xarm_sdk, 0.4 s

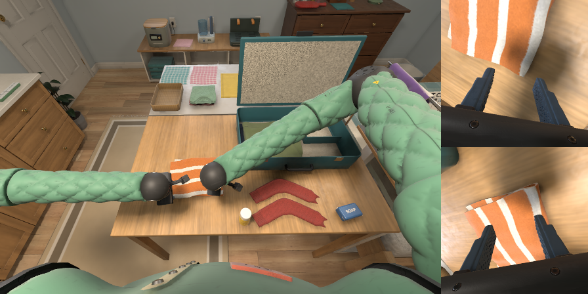R 495 9 905, 38 -1 -92, -92 12 -38, 53. L 464 195 901, 39 2 -92, -91 -14 -39, 53. Base. Head 0 52. Camera 121 -14 1620, 62 1 -79, 0 -100 -1
right.set_servo_cartesian([494.8, 8.8, 905.3, -157.6, 2.0, -96.4])
right.set_gripper_position(411)
left.set_servo_cartesian([463.6, 194.5, 901.3, -157.3, -2.1, -82.4])
left.set_gripper_position(410)
base.move(0.0, 0.0, 0.0)
head.move(0.1, 52.0)

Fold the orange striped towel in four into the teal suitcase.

right.set_servo_cartesian([538.8, 8.8, 909.7, -161.8, 4.6, -106.5])
right.set_gripper_position(420)
left.set_servo_cartesian([469.1, 191.8, 899.3, -161.6, -4.4, -72.4])
left.set_gripper_position(418)
base.move(0.1, 0.0, 0.0)
head.move(0.0, 52.0)
